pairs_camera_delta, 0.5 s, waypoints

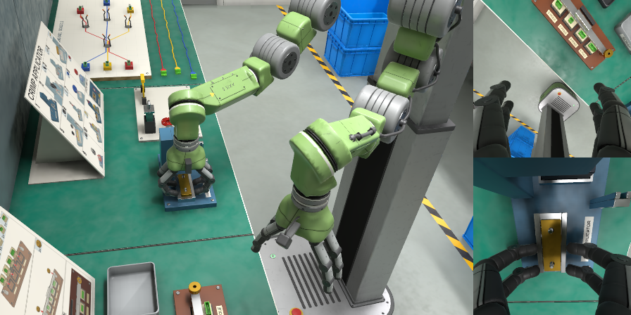R -131 85 1245, -8 77 63, 98 -7 21, 39, tips 18 -27 130, 18 28 131, -18 28 130, -18 -27 130. L 107 185 877, -7 78 63, -82 -40 41, 126, tips 18 74 147, 18 -74 147, -18 -74 147, -18 74 147. Base. Camera 1681, 7 -78 -62

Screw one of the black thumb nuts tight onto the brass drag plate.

R: position x=+2 y=-26 z=-20 rotation rx=+0.1 ry=+0.0 rz=-0.1 grip=-1 thumb thumb_x=+1 thumb_y=+0 thumb_z=+0 index index_x=+0 index_y=-1 index_z=+0 middle middle_x=+0 middle_y=-1 middle_z=+0 ring ring_x=+0 ring_y=+0 ring_z=+1 | L: position x=-1 y=+0 z=+0 | base forward=+0 left=+0 turn_left=+0.0
